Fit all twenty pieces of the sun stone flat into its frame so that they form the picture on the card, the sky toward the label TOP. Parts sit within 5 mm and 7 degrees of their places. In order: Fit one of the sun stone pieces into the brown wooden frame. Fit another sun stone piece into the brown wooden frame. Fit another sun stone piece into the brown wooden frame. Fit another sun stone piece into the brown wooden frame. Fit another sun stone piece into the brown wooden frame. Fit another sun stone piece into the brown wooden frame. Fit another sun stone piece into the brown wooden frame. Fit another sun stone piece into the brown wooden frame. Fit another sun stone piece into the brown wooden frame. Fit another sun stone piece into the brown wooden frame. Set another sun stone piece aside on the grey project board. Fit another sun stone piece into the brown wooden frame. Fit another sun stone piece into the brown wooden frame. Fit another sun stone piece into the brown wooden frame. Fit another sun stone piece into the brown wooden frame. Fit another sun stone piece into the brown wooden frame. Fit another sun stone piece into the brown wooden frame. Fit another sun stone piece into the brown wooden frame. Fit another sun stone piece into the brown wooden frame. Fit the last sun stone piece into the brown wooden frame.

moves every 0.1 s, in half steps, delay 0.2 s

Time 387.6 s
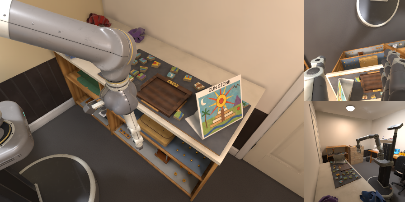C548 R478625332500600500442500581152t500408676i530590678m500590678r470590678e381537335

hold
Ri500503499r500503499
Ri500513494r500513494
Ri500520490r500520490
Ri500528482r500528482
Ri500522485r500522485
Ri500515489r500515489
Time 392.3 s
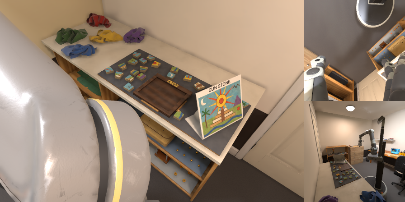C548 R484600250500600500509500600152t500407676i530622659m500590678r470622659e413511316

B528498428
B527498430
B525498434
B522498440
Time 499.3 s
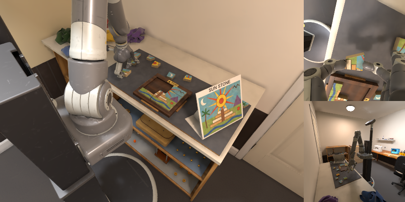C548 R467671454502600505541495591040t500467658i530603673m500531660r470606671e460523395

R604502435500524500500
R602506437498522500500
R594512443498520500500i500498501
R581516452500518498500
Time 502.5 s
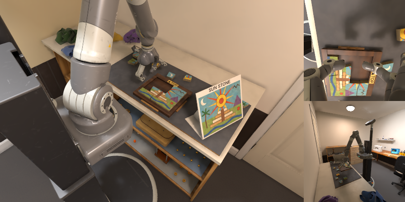C548 R496669450503600504562495578041t500465658i530622659m500530659r470624658e472521389

R445500610502492500500r500504496
R445504610502492500500m500501500r500502498
R447508609502490500500
R451514601502492500500
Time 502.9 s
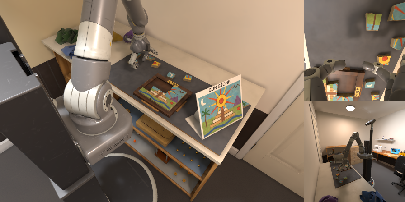C548 R484668475503600503557496582041t500466658i530625657m500531660r470624657e468529402

R460518587502494500500
R472520559502496500500
R485520532
R496512512
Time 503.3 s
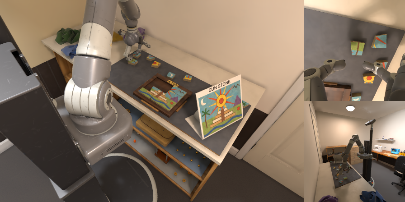C548 R474672496503600503553496585042t500466658i530625657m500531660r470625657e464541415

hold
R500498500
hold
R502506500
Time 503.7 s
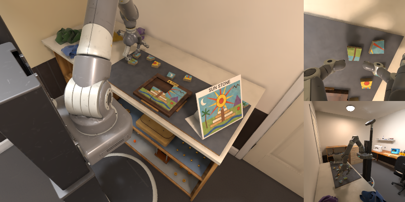C548 R473674499503600504552495585042t500466658i530625657m500531660r470625657e463545418

R502536500
R500564500t500501500
R500554500t500503500i500498501m500497499r500498502
R500522500t500504500i500499500m500497500r500499500
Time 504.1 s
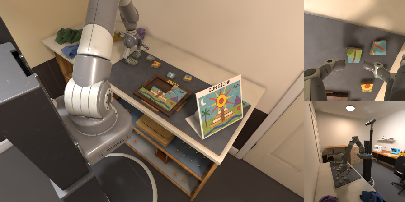C548 R473679499503600504552495585042t500466658i530625657m500531660r470625657e463547419

R500502498t500505500i500500499m500495500r500500499
Rt500505500i500502499m500496500r500501499
Rm500495500
Rt500499500m500499500
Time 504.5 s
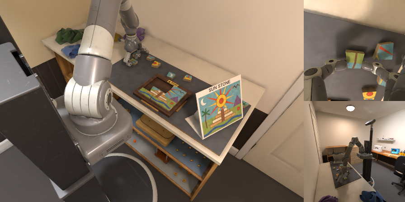C548 R473684499503600504552495585035t500470658i530624657m500528660r470623657e464551422

Rt500500499i500496503m500496498r500497503
Rt500502498i500493506m500494497r500493506
R500494500i500493506r500493506
R500486500t500504499i500492506m500494498r500492506
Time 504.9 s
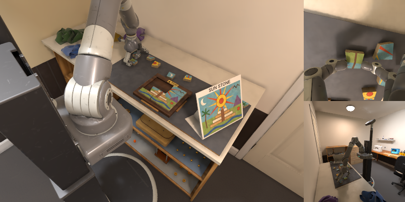C548 R473685499503600504552495585034t500470658i530622659m500527660r470622659e464550422

R500474500i500492506r500492506
R502462494500496500500i500492506r500492506
R515452466500476500500i500492505r500492505
R528452435500454500500t500504498i500492505r500492505
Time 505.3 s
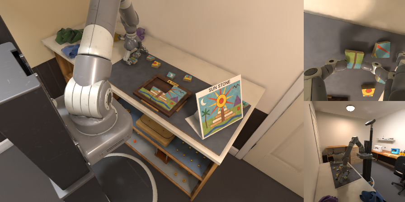C548 R473680499503600504552495585034t500470658i530614666m500527660r470614665e463549421

R538464415500440502500i500492505r500492505
R541480407498434502500i500492505r500492505
R543490407498432500500i500492504r500492504
R543494405498432500500
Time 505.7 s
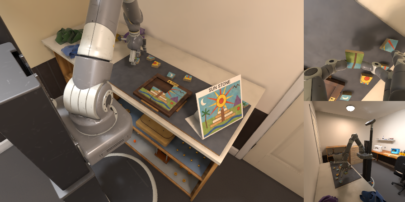C548 R480672484501600506517494598034t500470658i530604672m500527660r470605672e470537410

R543498405498432500500
R541502405498432500500i500497501r500496502
R541506407498432500500
R541508409498434502500
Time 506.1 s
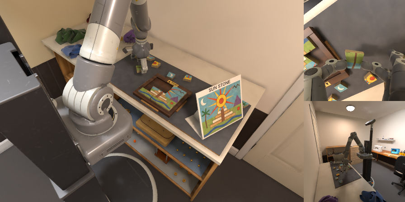C548 R489671463499600505464495593034t500470658i530597675m500527660r470598675e480528396

R538512415498440502500
R534516425498448500500
R523520449500462500500
R513520472500478500500
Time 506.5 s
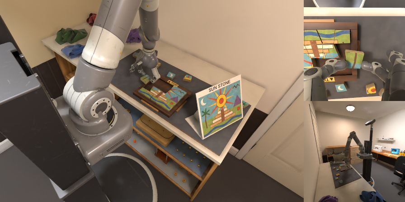C548 R497673443496600504424495565034t500470658i530595676m500527660r470595677e490524384

R504512488498492500500
hold
hold
hold
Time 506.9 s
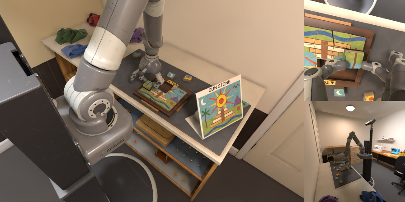C548 R499676437496600503415495553034t500470658i530595676m500527660r470594677e494525381

R502500502
R502504504
R500512502
R500520500
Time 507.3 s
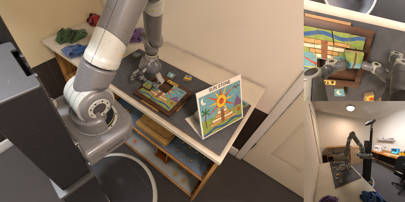C548 R499676438496600503416495553034t500470658i530595676m500527660r470594677e494525381

R500520498
R500514498t500503499m500495499
R498506498t500501500m500498500
R496500496t500499500m500501500
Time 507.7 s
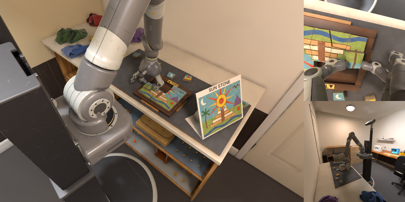C548 R499680437496600502416495554034t500470658i530595676m500527660r470594677e496527384

Rt500497500m500502499
Rm500503500
Ri500513493m500503500r500514493
Ri500520489r500517491
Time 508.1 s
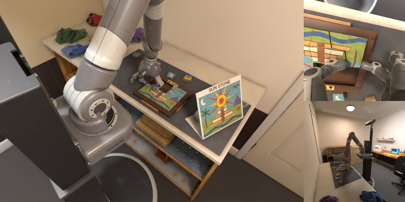C548 R499681437496600503416495554036t500469658i530595676m500528660r470594677e495527384

Ri500520488r500517490
Ri500516489r500514491
R500498500i500511491r500512491
R500492500r500511491
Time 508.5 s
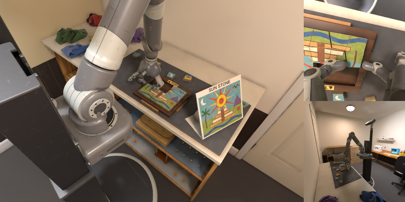C548 R499681437496600503416495554040t500467658i530615665m500530660r470611668e495527384

R500482504t500499500i500504496m500502500
R505462526
R511446550500498500500r500502498
R516456578500494500500t500499500
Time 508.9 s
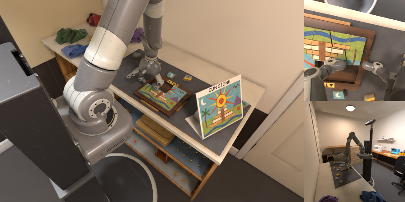C548 R499678438496600503416495554041t500467658i530623658m500531660r470623658e495526383

R521474601500492500500
R523490613500494500500e512542556
R521496613500494500500
R519500611500492500500
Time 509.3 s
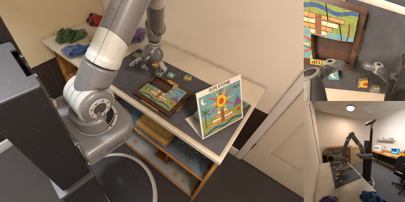C548 R503669457496600503413495550043t500466658i530624657m500532660r470624657e495528385

R521504609500492500500
R521512601502494498500
R516516586502496498500
R510518556502496498500
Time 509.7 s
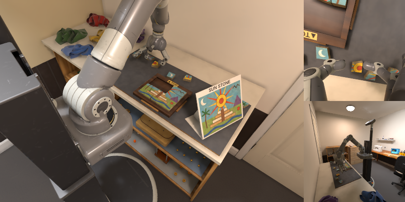C548 R508670481495600501411495545043t500466658i530624657m500532660r470624657e499541400

R507520530
R504512512
R502504502502500500500
hold
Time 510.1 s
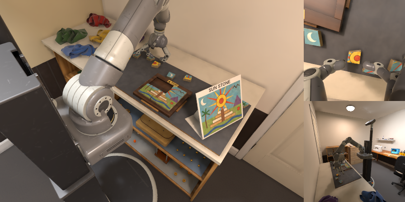C548 R510674493496600501410495543043t500466658i530624657m500532660r470624657e499552409

hold
R500536500
R498568500t500501500m500499500
R500556498t500503499i500498502m500496498r500498502
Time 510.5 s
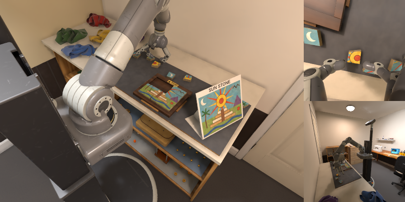C548 R511675493496600502410495543043t500466658i530624657m500532660r470624657e500552409

R500522498t500504500i500501500m500496500r500501500
R500504498t500506500m500495500
Rm500496501
Rm500495500
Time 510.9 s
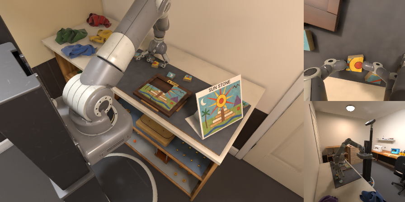C548 R510684492496600502410495543036t500469658i530625657m500529660r470625657e501557412

Rt500500499i500499501m500497499r500499500
Rt500501498i500496504m500494497r500497502
R500500500t500502498i500493506r500493506
R500494500t500504498i500491507m500493497r500492506
